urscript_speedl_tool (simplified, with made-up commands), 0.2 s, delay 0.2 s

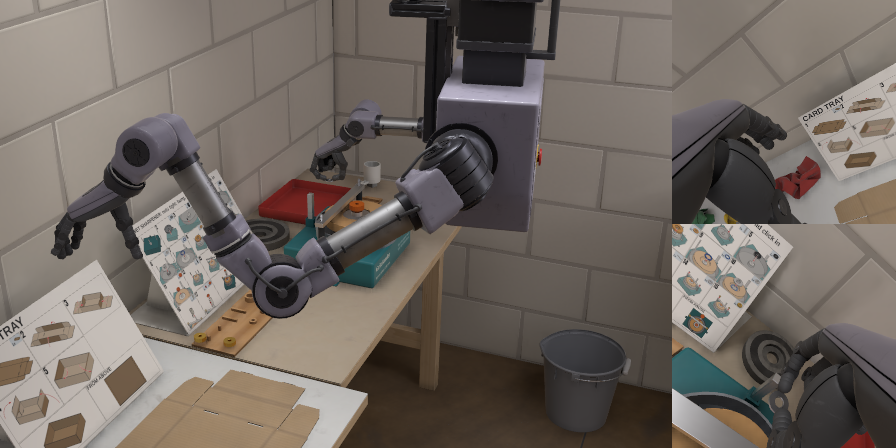R -31 972 2330, 1 100 -1, -93 1 37, 6, tips 15 30 108, 22 59 109, 5 44 64, -12 41 58, -27 39 53. L -392 675 1335, 0 100 0, 97 0 -24, 96, tips 15 12 123, 26 -105 124, 5 -106 125, -16 -106 122, -40 -102 103. Base. Camera 1202, -1 43 90, 100 1 0

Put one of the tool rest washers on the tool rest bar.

right: speedl(in_tool([-0.221, -0.047, -0.002, -0.01, -0.01, 0.36]), a=5)
right: rq_move(255)
right: set_thumb([0.000, 0.000, 0.000])
right: set_index([0.000, 0.000, 0.000])
right: set_middle([0.000, 0.000, 0.000])
right: set_ring([0.000, 0.000, 0.000])
right: set_little([0.000, 0.000, 0.000])
left: speedl(in_tool([0.000, 0.000, 0.000, 0.00, 0.00, 0.00]), a=5)
left: rq_move(0)
left: set_thumb([0.000, 0.000, 0.000])
left: set_index([0.000, 0.000, 0.000])
left: set_middle([0.000, 0.000, 0.000])
left: set_ring([0.000, 0.000, 0.000])
left: set_little([0.000, 0.000, 0.000])
set_base([0.000, 0.000, 0.00])
